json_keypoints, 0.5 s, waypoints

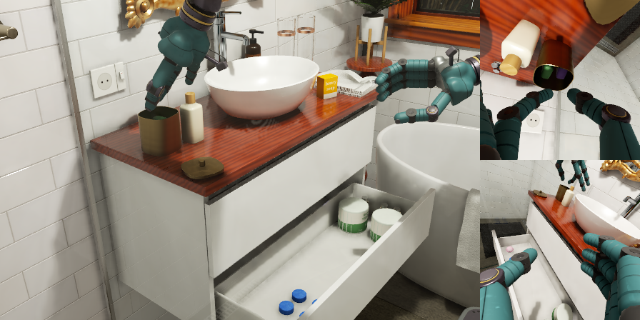R 592 -85 584, 66 68 -32, 74 -55 38, 100, tips 0 -66 232, 37 63 235, 0 63 235, -37 63 235. L 1016 451 662, 47 22 -86, -46 89 -3, 30, tips 0 31 231, 37 -162 209, 0 -28 234, -37 -162 208. Camera -1 1294 1104, 59 -68 -44, -76 -65 -3
{"right": {"points": [512.3, -166.4, 622.1, 546.9, -52.0, 561.0, 636.7, -118.2, 606.5], "thumb": [0.0, -66.2, 231.8], "index": [36.8, 62.5, 234.7], "middle": [0.0, 62.6, 234.5], "ring": [-36.8, 62.6, 234.6]}, "left": {"points": [959.4, 425.5, 765.2, 1004.0, 473.5, 661.6, 1027.1, 429.1, 663.1], "thumb": [0.0, 30.9, 230.9], "index": [36.8, -162.0, 208.5], "middle": [0.0, -27.5, 233.6], "ring": [-36.8, -162.3, 208.3]}}

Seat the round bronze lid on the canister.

{"right": {"points": [512.2, -166.6, 622.3, 547.0, -52.3, 561.2, 636.4, -118.3, 606.5], "thumb": [0.0, -66.0, 231.8], "index": [36.9, 63.0, 234.7], "middle": [0.0, 63.2, 234.5], "ring": [-36.9, 62.7, 234.2]}, "left": {"points": [887.4, 424.5, 788.3, 929.4, 475.8, 684.8, 954.7, 429.0, 685.6], "thumb": [0.0, 32.7, 232.0], "index": [36.9, -164.2, 206.3], "middle": [0.0, -29.3, 234.4], "ring": [-36.9, -164.4, 206.2]}}
